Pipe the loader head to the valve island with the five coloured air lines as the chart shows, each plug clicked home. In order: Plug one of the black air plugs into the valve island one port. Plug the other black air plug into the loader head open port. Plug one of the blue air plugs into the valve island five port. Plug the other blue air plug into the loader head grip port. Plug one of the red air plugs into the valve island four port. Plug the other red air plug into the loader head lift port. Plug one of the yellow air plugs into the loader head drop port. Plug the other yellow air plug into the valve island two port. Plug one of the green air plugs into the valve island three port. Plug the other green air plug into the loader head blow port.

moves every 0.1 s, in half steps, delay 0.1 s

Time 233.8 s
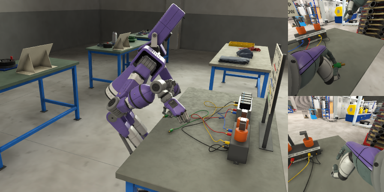C520 R558638540546587520540500409010t518529606i518565608m506543574r490540566e467639577 L540664605465587466432501573004t517467606i519442608m507455562r490456555e559654705

hold
hold
L523502512501492502500
L547502526501480502500
L566502539501472502500
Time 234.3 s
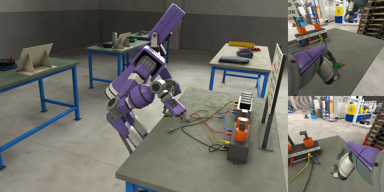C520 R558639540546587520540500409010t518529606i518565608m506543574r490540566e467639577 L544664606466588466429500570004t517467606i519442608m507455562r490456555e559655708

L574500545501468502500e506502542
L577500548501464502500e506500542
L575498546503464500500i501510495e504500536
L577496548503464500500t502490495i502512494e501500533
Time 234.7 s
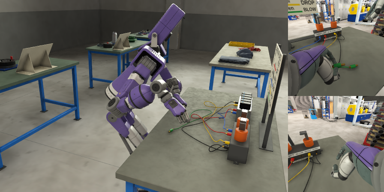C520 R558638540546587520541500409010t518529606i518565608m506543574r490540566e467639577 L560664616474587459414498550004t517467606i519442608m507455562r490456555e560655717

L575496549501464502500t502488493i502513492e500500531
L572496549501462502500t502486493i502515491e500500528
L571496548503462500500t501490495i497511494
L571496548503462500500t503491496i497509495
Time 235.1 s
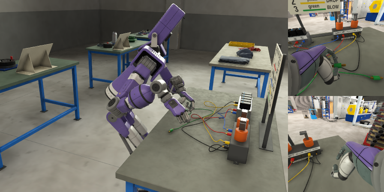C520 R558638540546587520541500409010t518529606i518565608m506543574r490540566e467639577 L576663627485588454403497525003t516467606i522443608m507455562r490456555e560655723

L570498546501464502500t503489495i502511494
L567498546501464502500t502487493i503513492
L567498546501462502500t501488494i501512493e505496512
L567500546501462502500t501491495i500509494e508494509
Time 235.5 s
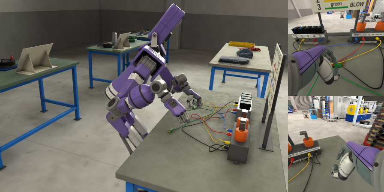C520 R558638540546587520540500409010t518529606i518565608m506543574r490540566e467639577 L591663637497588452400495498004t518467607i519442608m507455562r490456555e560655727

L568500544500462500500t501492496i501509495e507496505
L566500541500464500500e506496501
L566500541501464502500e506496498
L563502541501464502500t501491496e508496494
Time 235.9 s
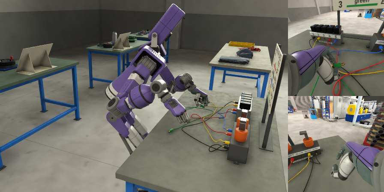C520 R558638540546587520540500409010t518529606i518565608m506543574r490540566e467639577 L606663647509588453405494470004t518467607i519442608m507455562r490456555e561654727

L563504538501462502500t501492496i501509495e509496492
L562506537500464500500
L565506537500464500500t501491496i502510495
L565508537498462501500t501492496i502509495
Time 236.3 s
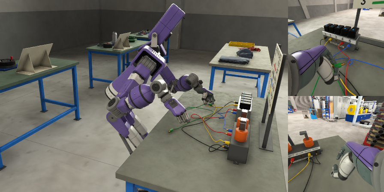C520 R558638540546587520540500409010t518529606i518565608m506543574r490540566e467639577 L620664656520588457416493446004t518467607i518442608m507455562r490456555e563653725

L565510534498462501500t501491496i502510495
L567512533501462502500t501489494i502511493e519486479
L567514530500464500500t501491495i502510494e524482475
L569516526500464500500t501489494i501511493e522482471
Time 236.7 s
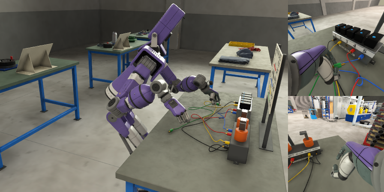C520 R558638540546587520540500409010t518529606i518565608m506543574r490540566e467639577 L635666664530588464435491424004t518467606i520442608m507455562r490456555e567650720

L565516521498466501500t501488494i501513493
L562516518498468501500t502486493i503514492
L557518512500472500500t502484491i504516490
L551518505500476500500t502482490i504517489
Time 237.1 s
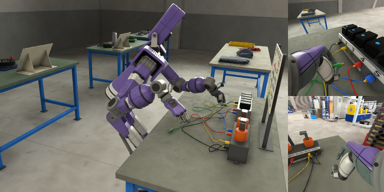C520 R558638540546587520540500409010t518529606i518565608m506543574r490540566e467639577 L649670669537588471455490411003t518467606i518442608m507455562r490456555e572646712

L545516501499480498500
L536514499499484498500
L526510499500490500500
L514506498500494500500
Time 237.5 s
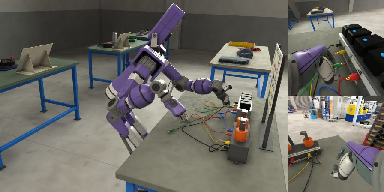C520 R558638540546587520540500409010t518529606i518565608m506543574r490540566e467639577 L658673669541588476468489406003t518467606i518442608m507455562r490456555e575641706

Lt501485492i503515491
Lt501489495i503511494
Lt501493497i502508496
Lt501492496
